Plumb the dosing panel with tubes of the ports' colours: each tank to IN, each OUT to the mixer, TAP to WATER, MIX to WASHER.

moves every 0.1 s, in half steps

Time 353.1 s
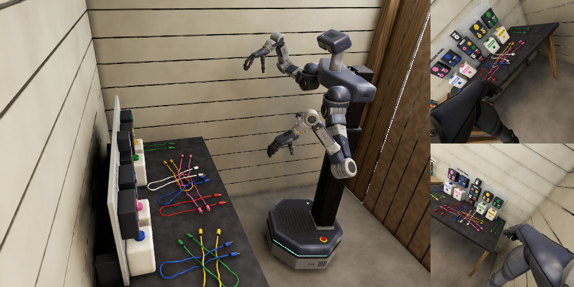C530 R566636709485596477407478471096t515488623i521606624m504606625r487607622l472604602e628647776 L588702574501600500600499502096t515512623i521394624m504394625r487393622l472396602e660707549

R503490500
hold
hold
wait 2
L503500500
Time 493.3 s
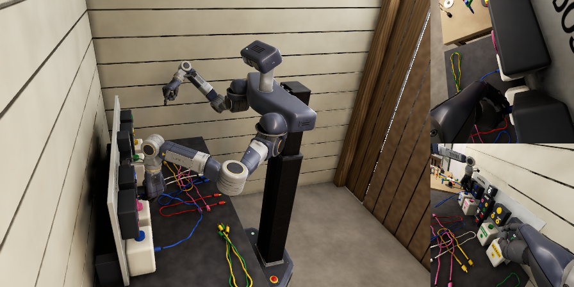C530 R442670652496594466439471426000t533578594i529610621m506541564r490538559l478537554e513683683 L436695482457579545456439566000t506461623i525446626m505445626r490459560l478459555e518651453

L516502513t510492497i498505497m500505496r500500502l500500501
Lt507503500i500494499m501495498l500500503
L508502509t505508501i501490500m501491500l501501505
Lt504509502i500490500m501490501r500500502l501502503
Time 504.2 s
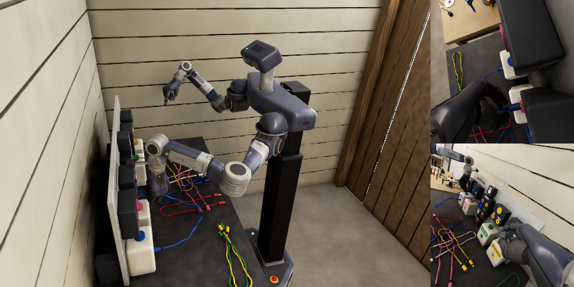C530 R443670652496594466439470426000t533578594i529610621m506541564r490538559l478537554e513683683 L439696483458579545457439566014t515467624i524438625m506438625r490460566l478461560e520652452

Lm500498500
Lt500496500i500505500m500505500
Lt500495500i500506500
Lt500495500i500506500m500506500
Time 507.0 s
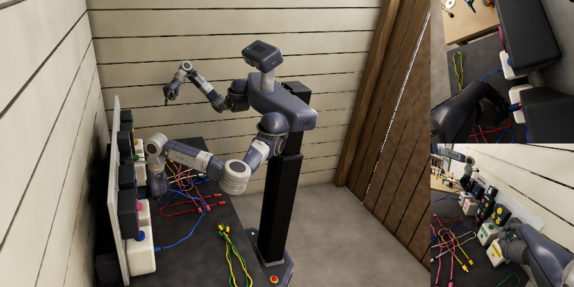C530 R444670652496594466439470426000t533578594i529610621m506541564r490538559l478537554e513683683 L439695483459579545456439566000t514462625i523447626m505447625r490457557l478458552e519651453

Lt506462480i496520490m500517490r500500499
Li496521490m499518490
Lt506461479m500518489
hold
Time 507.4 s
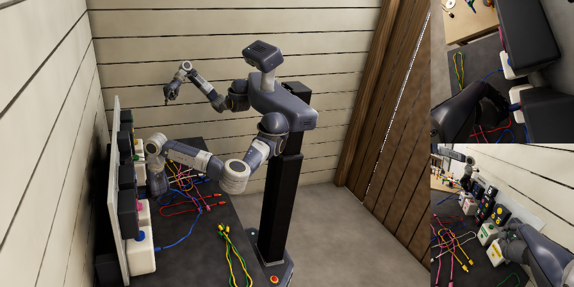C530 R444670652496594466439470426000t533578594i529610621m506541564r490538559l478537554e513683683 L439695483459579545456439566000t515462625i523447626m506447625r490457556l478458551e518650453

L480500496
L476502494
L471502493
L464504492
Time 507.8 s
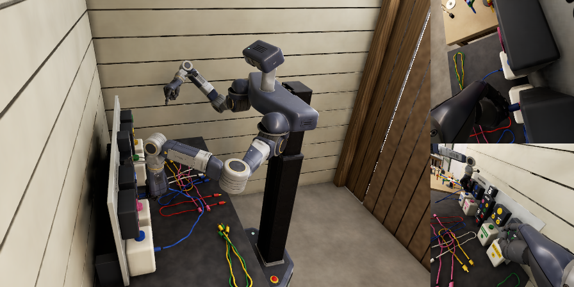C530 R444670652496594466439470426000t533578594i529610621m506541564r490538559l478537554e513683683 L438695483460579546456439566000t514462625i523447626m506447625r490457556l478458551e518651454

L461504491
L462504493
hold
hold
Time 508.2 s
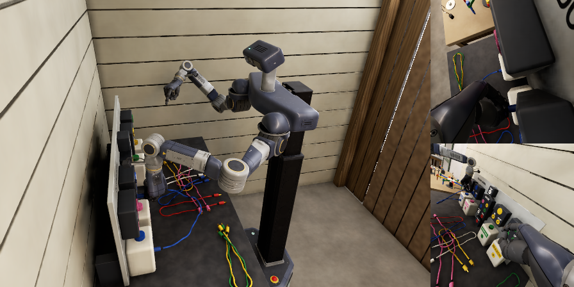C530 R444670652496594466439470426000t533578594i529610621m506541564r490538559l478537554e513683683 L437695482460580545455440566000t514462625i523447626m506446625r490457556l478458551e516651454

hold
L477502501
L484504503
L494506505
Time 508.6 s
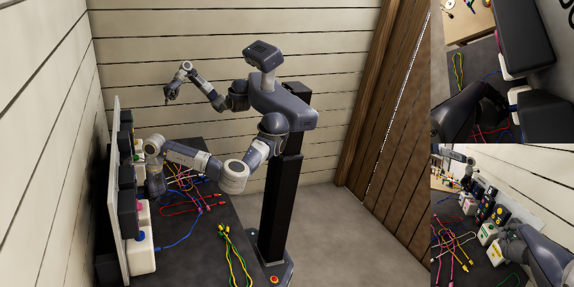C530 R444670652496594466439470426000t533578594i529610621m506541564r490538559l478537554e513683683 L437695482459579545456439566000t514462625i523447626m506446625r490457556l478458551e517651454

L504506507
L504504507
L504504507
hold
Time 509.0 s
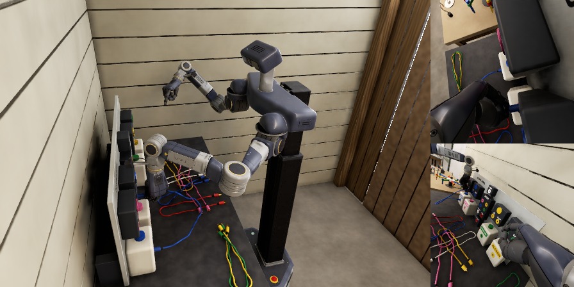C530 R443670652496594466439470426000t533578594i529610621m506541564r490538559l478537554e513683683 L438695482457579545457439566000t515462625i524448626m506446625r490457556l478458551e519651452

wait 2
Lt505462479i495520490
Lt504471487i496513494m499512493r500500502l500501501
Lt501491496i499500498m500500498r500503504l500501502
Lt500505499i501491499m500492499r500502508l501502507
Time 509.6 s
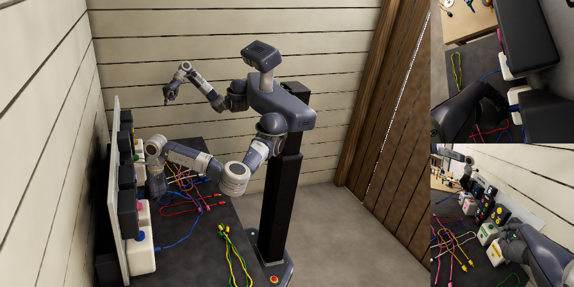C530 R443670652496594466439470426000t533578594i529610621m506541564r490538559l478537554e513683683 L438695482457578545457439566002t515462625i523446626m506444626r490458558l478459552e519651452

Lt500508500i501490500m500492500
L504502505t500509500i501490500m500494500r500500505
Lt500505500i500496500l500501502
Lt500501500m500499500r500500502
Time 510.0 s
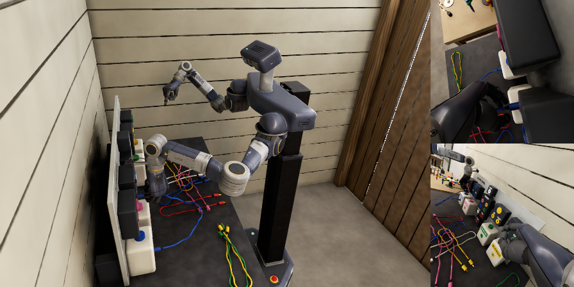C530 R443670652496594466439470426000t533578594i529610621m506541564r490538559l478537554e513683683 L438696483458579545457439566019t515470624i524436625m506436625r490460565l479461558e519652453

Lt500501500r500500501l500500501
hold
hold
L509496498
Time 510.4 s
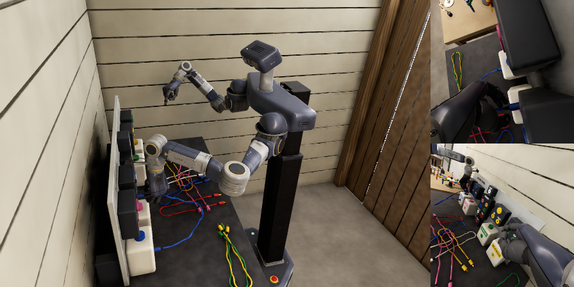C530 R443670652496594466439470426000t533578594i529610621m506541564r490538559l478537554e513683683 L438696483458579545457439566020t515471624i524436625m506436625r490460566l479461559e519652452

L516492497
L526486496
L536482496e525486486
L534482494e525488486
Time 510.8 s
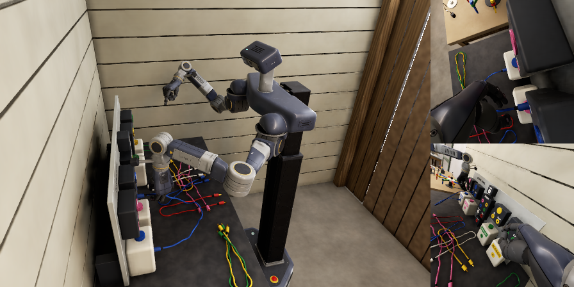C530 R443670652496594466439470426000t533578594i529610621m506541564r490538559l478537554e513683683 L444693482458579545457439566020t515471624i524436625m506436625r490460566l479461559e523650450

L527486495t500499500
L514492498
hold
hold
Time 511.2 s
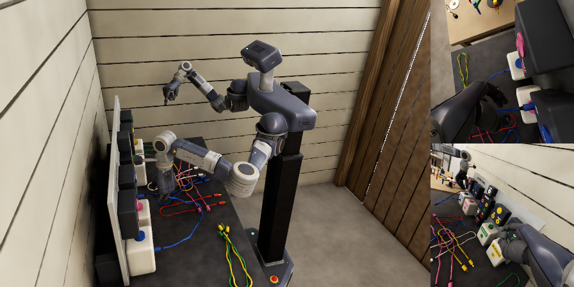C530 R443670652496594466439470426000t533578594i529610621m506541564r490538559l478537554e513683683 L446691482458579545457439566019t515470624i524436625m506436625r490460566l479461559e526650449

B499500500
B491497500
L504498499 B477491499
B464486499
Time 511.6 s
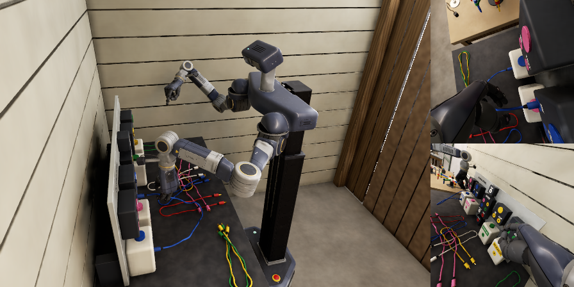C530 R447670655497594466439471426000t533578594i529610621m506541564r490538559l478537554e517683686 L450692485459579546456439566019t515470624i524436625m506436625r490460566l479461559e530650451

B457483499
B458484499
B468488499
B484494500
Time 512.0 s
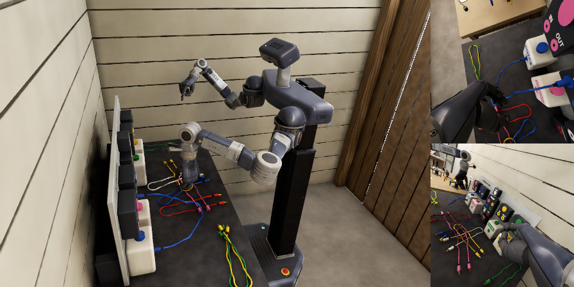C530 R465670668495594465439469427000t533578594i529610621m506541564r490538559l478537554e533683696 L468690498458579545457439567019t515470624i524436625m506436625r490460566l479461559e544650462

hold
hold
hold
hold
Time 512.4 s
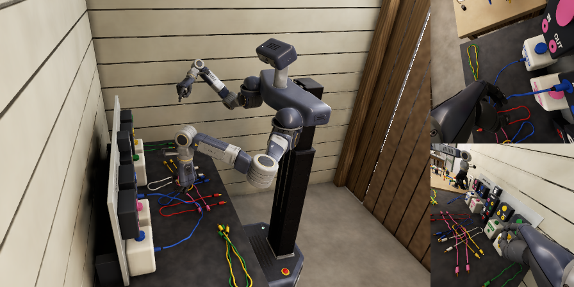C530 R461671665496594466439471426000t533578594i529610621m506541564r490538559l478537554e532683697 L464692495459579546456439566019t515470624i524436625m506436625r490460566l479461559e545650463

hold
hold
hold
hold
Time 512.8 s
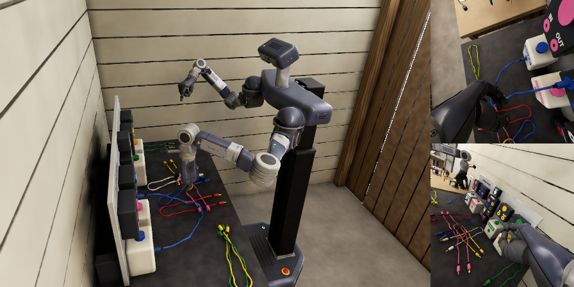C530 R463670666496594466439470427000t533578594i529610621m506541564r490538559l478537554e533683697 L466691496458579545457439566019t515470624i524436625m506436625r490460566l479461559e545650463

hold
hold
Lt500503501i500496501m500501499
Lt500513503i499484503m499511490
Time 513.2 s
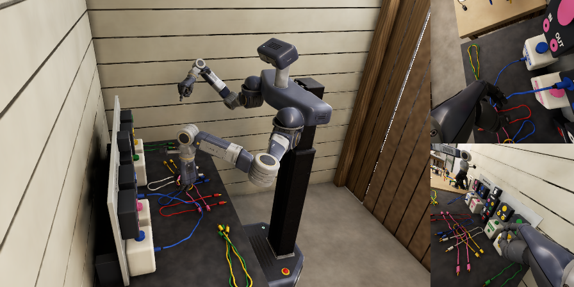C530 R463670666496594466439470426000t533578594i529610621m506541564r490538559l478537554e533683697 L465691496458579546457439566019t515471624i524436625m506436625r490460566l479461559e545650463

Lt500527502i497470502m499519474
Lt500535499i493465498m500520462
Lt500530496i494474495m501508464
Li494487496m501502479
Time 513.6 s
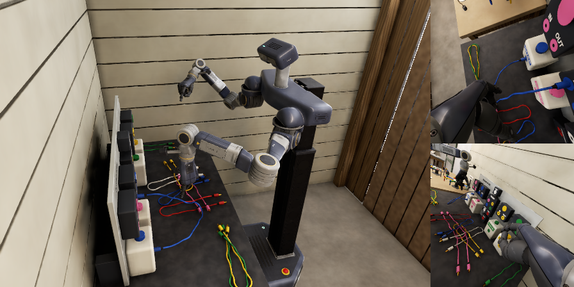C530 R463670666496594466439470427000t533578594i529610621m506541564r490538559l478537554e533683697 L465691496458579545457439566065t515508624i517398625m506457582r490460566l479461559e545650463

Li497496498m501501491
Lm500500495
Li500497499m500499496
hold
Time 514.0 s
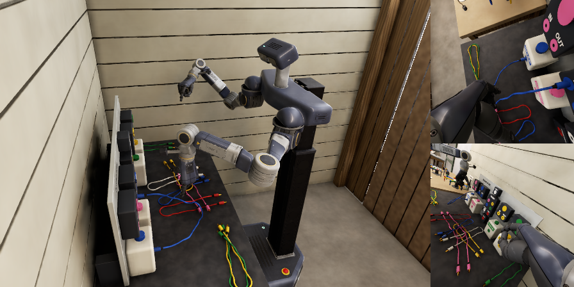C530 R463670666496594466439470427000t533578594i529610621m506541564r490538559l478537554e533683697 L465691496458579545457439566070t515512623i515397625m506456575r490460566l479461559e545650463

L503500500500502500500t500498501i500499500
L503500503499508498500
L501500507496516498500t500493502i500502501
L500500513495526497500t500487503i500509503m500500498r500500498l500500499
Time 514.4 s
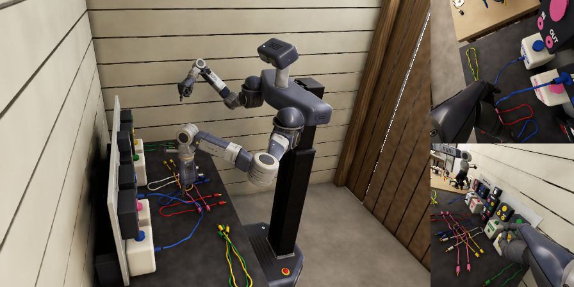C530 R463670666496594466439470427000t533578594i529610621m506541564r490538559l478537554e533683697 L465692497462580547460440570068t515510624i515397624m506456575r490460566l479461559e544649463

L503502516495532497500t500497501i500502501m500500499r500501500l501500500
L507502518495534497500t500494501i500507502m500500499r500500499
L510504521493536495500t500502499i500498499m500500501r500500501l500500501
L512504524492536497500t500500499i500500499e490492506
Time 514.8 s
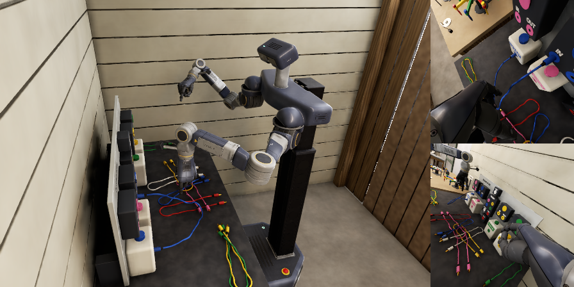C530 R463670666496594466439470427000t533578594i529610621m506541564r490538559l478537554e533683697 L467693502479583551481445581057t515502625i515405627m506456574r490460566l479461559e542649464

L512504526492536499500t500500499i500498499e490492506
L513506528492536499500t500498499e488492508
L516508531493536498500t500496500i500501498
L516508534493536498500t500498500i500496499
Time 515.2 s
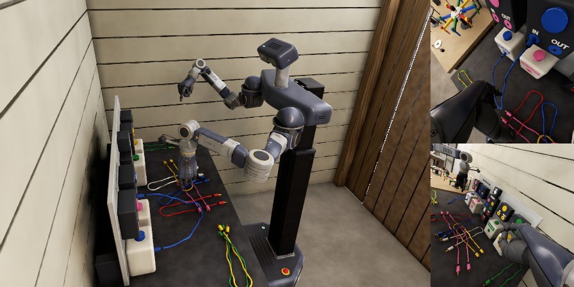C530 R463670666496594466439470427000t533578594i529610621m506541564r490538559l478537554e533683697 L470694508494587550504450587053t515500624i515407627m506456574r490460566l478461560e540647465

L516510537492536499500t500493501i500502500m500500498r500500498l501500499
L517512538492536499500t500496500i500500499m500501500r499500500l501500500
L517512538493536501500t500497498i500508495r500500501
L515514539493536501500t500498496m500500501r500500501e488498508
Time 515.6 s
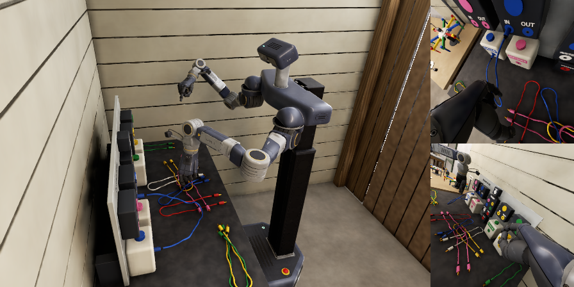C530 R463670666496594466439470427000t533578594i529610621m506541564r490538559l478537554e533683697 L474697517508590544528456585046t515495624i515412624m506457574r490460566l479461560e538648467

L515514539491534502500t500496492e488496508
L515516539493534504500t501495498i500502501e487500509
L512518542493536504500t500493501i500508499m500500498r500500498l500500498e484502511
L512518542493536504500t500499498i500504492m501500500r500500499l500501500
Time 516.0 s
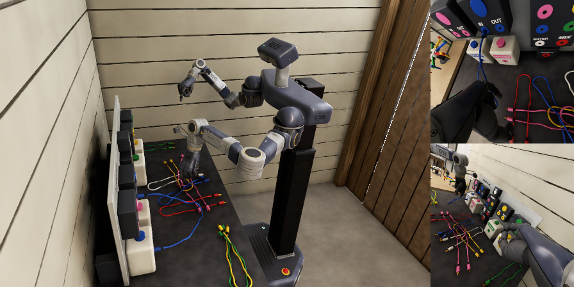C530 R463670666496594466439470427000t533578594i529610621m506541564r490538559l478537554e533683697 L477701526516592535551462577037t515489621i515418622m506456573r490460565l479461559e535648469

L512518542493536504500t500498491i500501492m500500501r500500501l500500501
L511520541493536504500i500499492m500500501r500500501l500500501
L510522542494536505500t499498492i500503492
L508522540494536505500t500496493
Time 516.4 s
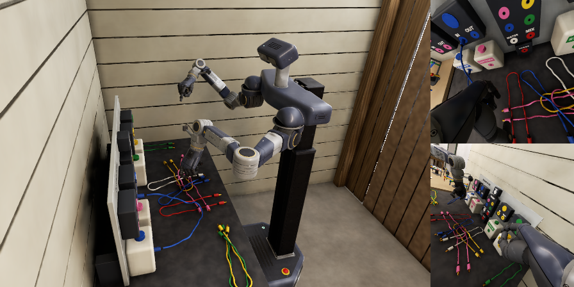C530 R463670666496594466439470427000t533578594i529610621m506541564r490538559l478537554e533683697 L479706535522595524572468562034t515487611i515420610m506456574r490460566l479461560e530649472

L507524542495536507500t500496499i500504500m500500499r500500499l500500499e483502514
L505526540495536507500t501498498i501502499m499500500r500499500l501500500
L503524540495536507500t501496498i501504499m500500501r500499500
L501526538495534507500t501498497i501502497m500500501r500500501
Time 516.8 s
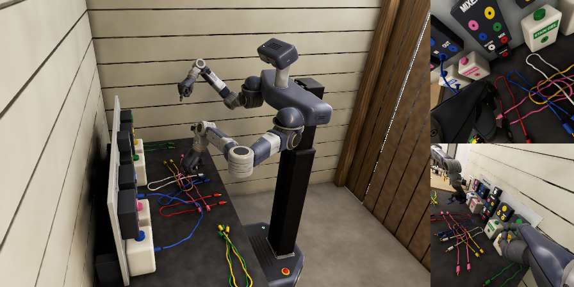C530 R463670666496594466439470427000t533578594i529610621m506541564r490538559l478537554e533683697 L479712544522596514587474541027t516482607i516424608m506456575r490459566l479461560e526651476

L500528537497536508500t500497498i500504499
L500526537498536507500t500496500i500504500
L499526535498536507500i500505500e488508513
L496528532498536510500t501497500i501504500
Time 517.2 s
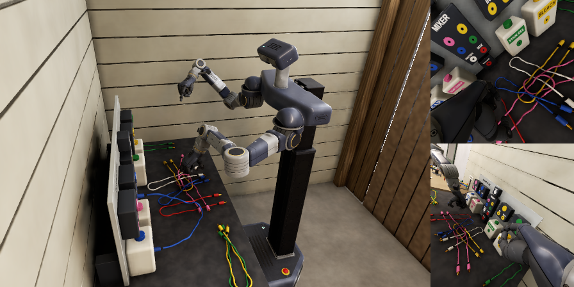C530 R463670666496594466439470427000t533578594i529610621m506541564r490538559l478537554e533683697 L478718552520598506597479516021t516479607i517429608m506456575r490460567l479461560e523653479

L495528531498534510500t501498500i501505500
L495528531499534508500
L493526529499536508500t500497500i500502500
L494526526499536508500t500497500e495510507
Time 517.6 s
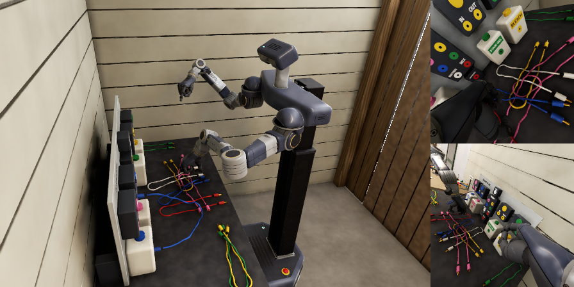C530 R463670666496594466439470427000t533578594i529610621m506541564r490538559l478537554e533683697 L476725558515599500598485489016t517476607i518433608m506456575r490460567l479461560e521657481

L494526524502536509500e500512503
L493526522502536509500t500498499i500504499m500500499r500500499l500500499e500514503
L494524521502536509500t500499500i500501500l499500500e500512503
L493522519502536509500t500497499i500504499m500500499l500500499
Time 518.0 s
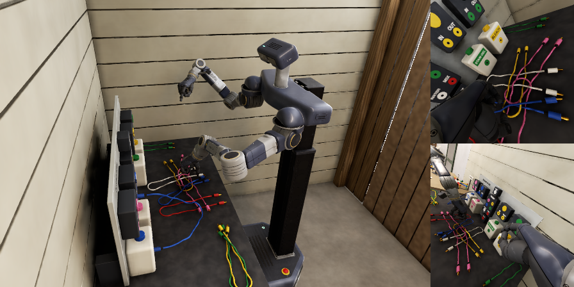C530 R463670666496594466439470427000t533578594i529610621m506541564r490538559l478537554e533683697 L474730563509600497593491465012t517473606i518435607m506457574r490460566l479461559e521659482

L493522516504534507500t501500500i500498500l500500501
L495522515505534509500m500500501
L496518514505534509500t500501501m500500501
L499518511504530507500
